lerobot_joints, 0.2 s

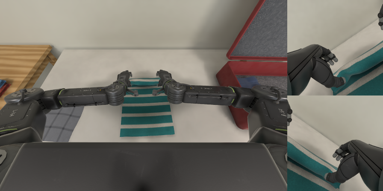R joints 61 47 -92 129 -4 -72 97, 490 -84 821, 41 18 -89, 90 2 43, 43, tips 12 11 105, 17 67 105, 3 67 105, -10 67 103, -23 68 92. L joints 57 44 -88 129 -5 -79 96, 485 78 821, 43 -16 -89, -90 -3 -43, 42, tips 13 -12 104, 18 -67 106, 3 -67 105, -11 -67 102, -24 -68 92. Torso joints 631. Base. Head 0 60. Camera 119 0 1284, 50 0 -87, 0 -100 0
{"right_j1.pos": 60.6, "right_j2.pos": 47.1, "right_j3.pos": -91.7, "right_j4.pos": 128.7, "right_j5.pos": -3.6, "right_j6.pos": -72.4, "right_j7.pos": 97.0, "right_grip.pos": 53, "right_thumb_x.pos": 12.4, "right_thumb_y.pos": 11.2, "right_thumb_z.pos": 104.7, "right_index_x.pos": 17.2, "right_index_y.pos": 67.1, "right_index_z.pos": 105.0, "right_middle_x.pos": 3.3, "right_middle_y.pos": 66.5, "right_middle_z.pos": 105.5, "right_ring_x.pos": -10.2, "right_ring_y.pos": 66.6, "right_ring_z.pos": 102.5, "right_little_x.pos": -23.0, "right_little_y.pos": 68.5, "right_little_z.pos": 92.2, "left_j1.pos": 56.5, "left_j2.pos": 44.1, "left_j3.pos": -88.2, "left_j4.pos": 129.0, "left_j5.pos": -5.2, "left_j6.pos": -78.6, "left_j7.pos": 96.1, "left_grip.pos": 52, "left_thumb_x.pos": 13.0, "left_thumb_y.pos": -11.9, "left_thumb_z.pos": 104.4, "left_index_x.pos": 17.9, "left_index_y.pos": -66.9, "left_index_z.pos": 105.6, "left_middle_x.pos": 3.0, "left_middle_y.pos": -66.8, "left_middle_z.pos": 105.1, "left_ring_x.pos": -10.6, "left_ring_y.pos": -67.3, "left_ring_z.pos": 102.3, "left_little_x.pos": -23.5, "left_little_y.pos": -68.3, "left_little_z.pos": 91.9, "t1.pos": 631.0, "forward.pos": 0.0, "left.pos": 0.0, "turn_left.pos": 0.0, "pan.pos": 0.1, "tilt.pos": 60.1}

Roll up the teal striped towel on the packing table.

{"right_j1.pos": 66.5, "right_j2.pos": 45.9, "right_j3.pos": -89.3, "right_j4.pos": 125.3, "right_j5.pos": 15.2, "right_j6.pos": -70.9, "right_j7.pos": 91.6, "right_grip.pos": 52, "right_thumb_x.pos": 12.5, "right_thumb_y.pos": 11.8, "right_thumb_z.pos": 104.7, "right_index_x.pos": 17.6, "right_index_y.pos": 67.4, "right_index_z.pos": 105.4, "right_middle_x.pos": 3.3, "right_middle_y.pos": 66.8, "right_middle_z.pos": 105.8, "right_ring_x.pos": -10.2, "right_ring_y.pos": 66.7, "right_ring_z.pos": 102.5, "right_little_x.pos": -22.8, "right_little_y.pos": 68.9, "right_little_z.pos": 92.1, "left_j1.pos": 60.9, "left_j2.pos": 43.5, "left_j3.pos": -84.1, "left_j4.pos": 126.2, "left_j5.pos": 12.8, "left_j6.pos": -77.2, "left_j7.pos": 91.4, "left_grip.pos": 53, "left_thumb_x.pos": 13.0, "left_thumb_y.pos": -11.4, "left_thumb_z.pos": 104.6, "left_index_x.pos": 17.7, "left_index_y.pos": -66.4, "left_index_z.pos": 105.5, "left_middle_x.pos": 2.9, "left_middle_y.pos": -66.7, "left_middle_z.pos": 104.7, "left_ring_x.pos": -10.5, "left_ring_y.pos": -67.6, "left_ring_z.pos": 102.3, "left_little_x.pos": -23.5, "left_little_y.pos": -68.6, "left_little_z.pos": 91.8, "t1.pos": 631.8, "forward.pos": -0.2, "left.pos": 0.0, "turn_left.pos": 0.0, "pan.pos": 0.0, "tilt.pos": 60.0}
